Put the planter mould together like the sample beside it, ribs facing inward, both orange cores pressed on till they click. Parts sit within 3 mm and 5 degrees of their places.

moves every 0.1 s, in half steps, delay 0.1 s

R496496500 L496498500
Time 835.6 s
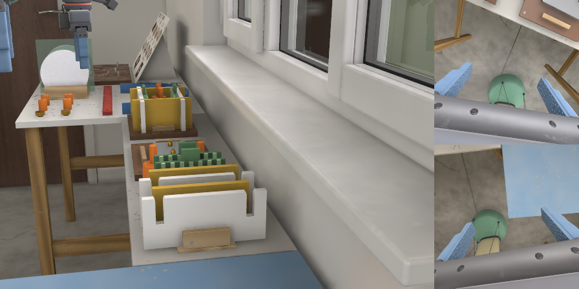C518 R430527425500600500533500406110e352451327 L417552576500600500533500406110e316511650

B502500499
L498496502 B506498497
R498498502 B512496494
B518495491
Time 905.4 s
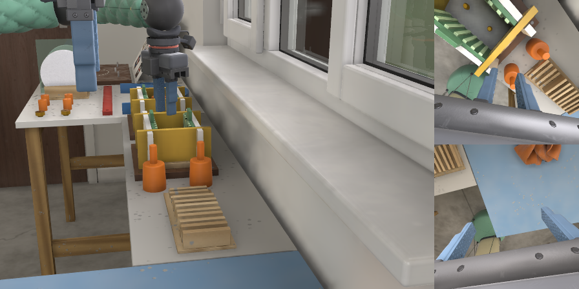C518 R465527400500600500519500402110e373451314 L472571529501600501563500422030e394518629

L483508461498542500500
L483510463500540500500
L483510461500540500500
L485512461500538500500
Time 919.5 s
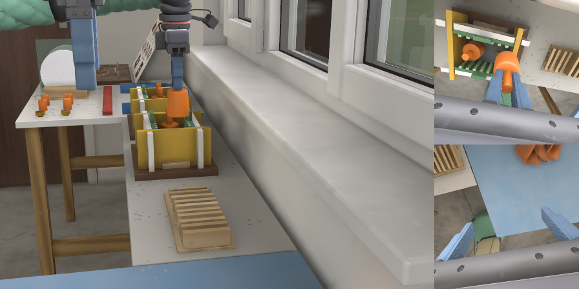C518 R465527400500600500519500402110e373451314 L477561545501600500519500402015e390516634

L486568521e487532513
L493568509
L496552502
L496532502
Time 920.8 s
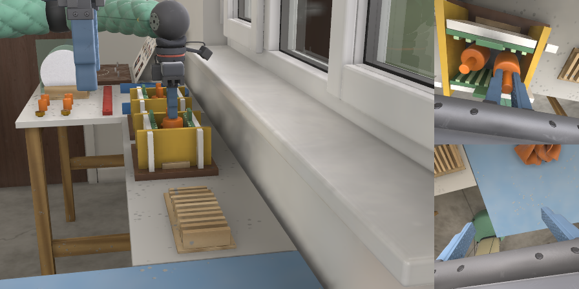C518 R465527400500600500519500402110e373451314 L474578549500600500519500402015e384524639

L496522500
L498520500
L498518500
L498520502
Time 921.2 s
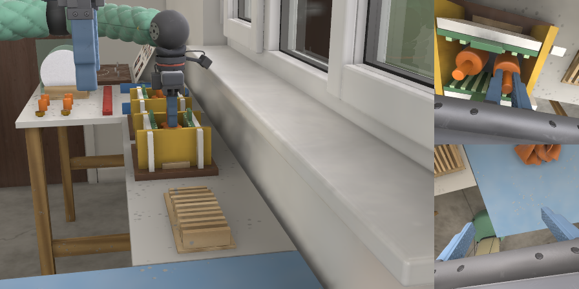C518 R465527400500600500519500402110e373451314 L474584549500600500519500402015e384527639

L498522502
L498524502
L498530502498500500500
L498532502
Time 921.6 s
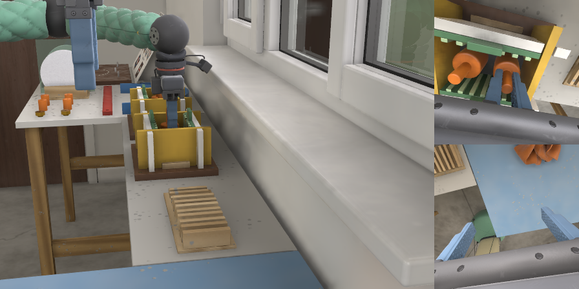C518 R464527400500600500519500402110e373451314 L474586549501600500519500402015e384528639

hold
hold
hold
L498522502
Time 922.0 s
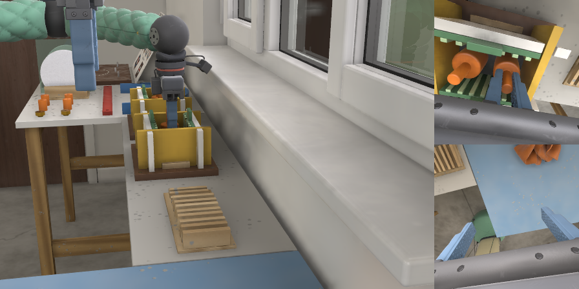C518 R464527400500600500519500402110e373451315 L474586549501600500519500402015e384528639

L498512502
L498502502
L498496502
L498494502
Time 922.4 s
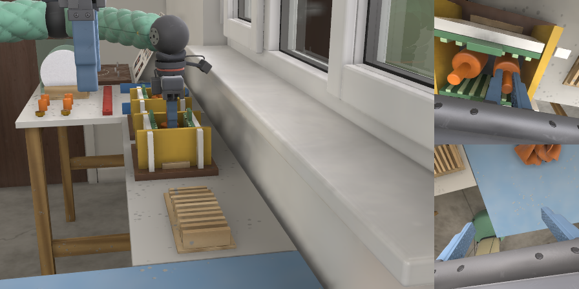C518 R465528400500600500519500402110e373451315 L474586549500600500519500402015e384528639

hold
hold
hold
L498494502500500500515
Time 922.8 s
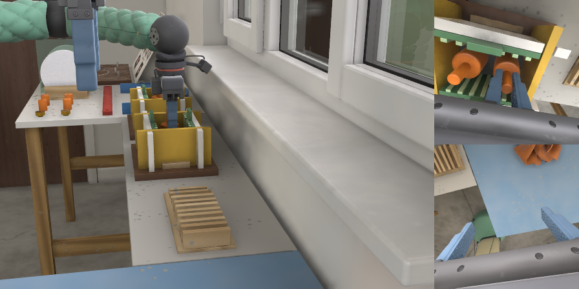C518 R465527400500600500519500402110e373451314 L474586549501600500519500402015e384528639

hold
hold
hold
L498496500
L498486500
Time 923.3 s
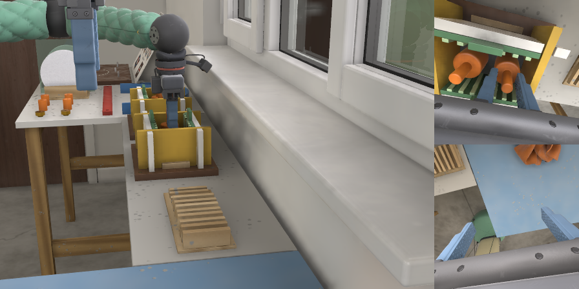C518 R465527400500600500519500402110e373451314 L474585549500600500519500402030e384528639

L498470500
L496444502e507476493
L494422500e507464493
L482400498e498458500
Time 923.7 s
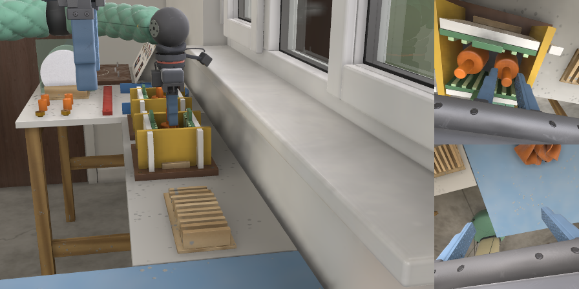C518 R465527400500600500519500402110e373451314 L474580549500600500519500402030e384525639

L467398495e494464502
L455406494e490470505
L453418492e490470505
L459444493e494480502
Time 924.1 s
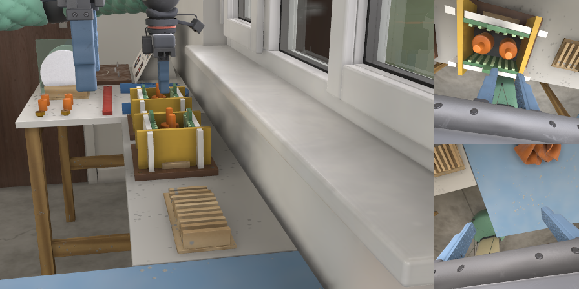C518 R465527400500600500519500402110e373451314 L469560548501600500519500402030e382516640

L474466496e498488500
L486482499
hold
hold
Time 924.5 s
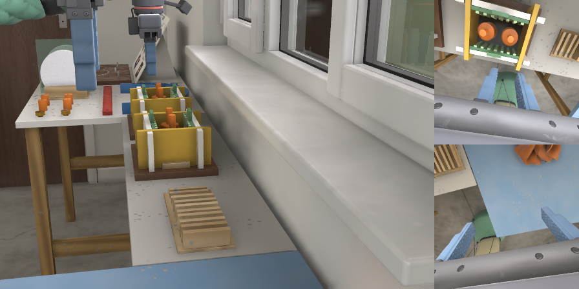C518 R465527400500600500519500402110e373451314 L463552547501600500519500402030e380513641

hold
hold
hold
hold
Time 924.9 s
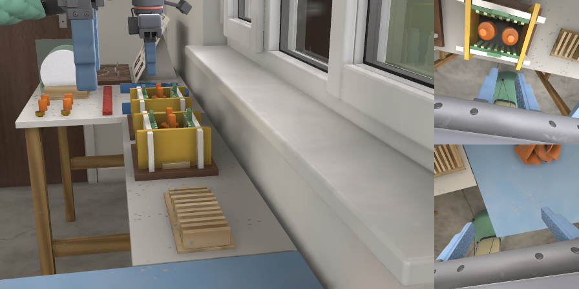C518 R465527400500600500519500402110e373451314 L463552547500600500519500402030e380512642

hold
hold
hold
hold
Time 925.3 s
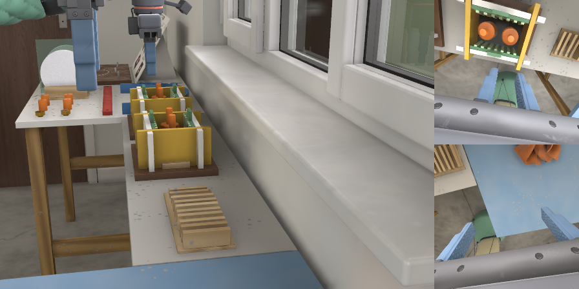C518 R465527400500600500519500402110e373451314 L463552547500600500519500402030e380512641

done
